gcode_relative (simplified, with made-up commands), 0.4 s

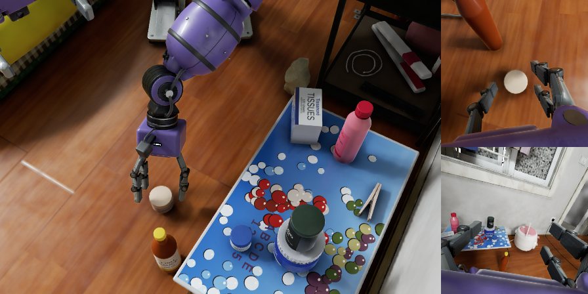R 564 -196 499, 78 62 -11, 62 -78 1, 128. L 596 -87 54, 52 -9 -85, -17 -99 0, 80. Camera 1033 41 964, -51 1 -86, 3 100 -1

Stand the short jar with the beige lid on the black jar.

T2 G91 G1 X2.3 Y-0.7 Z-11.4 A0.0 B-0.2 C0.0 S39.6
